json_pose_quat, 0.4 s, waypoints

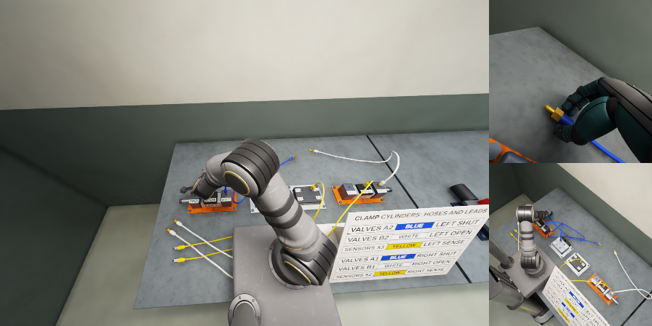R 406 324 864, 11 22 -97, 99 -9 9, 24, tips 13 22 104, 20 58 105, 5 58 105. Base. Camera 11 155 1544, 59 -3 -81, -6 -100 0
{"arm": {"position": [0.406, 0.324, 0.864], "rotation": [0.044, -0.730, -0.673, -0.115], "gripper": 0.024, "thumb": [0.013, 0.022, 0.104], "index": [0.020, 0.058, 0.105], "middle": [0.005, 0.058, 0.105]}, "base": [0.000, 0.000, 0.000]}

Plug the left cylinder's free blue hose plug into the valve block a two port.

{"arm": {"position": [0.406, 0.323, 0.860], "rotation": [0.043, -0.730, -0.672, -0.114], "gripper": 0.012, "thumb": [0.013, 0.028, 0.105], "index": [0.020, 0.051, 0.105], "middle": [0.005, 0.051, 0.105]}}
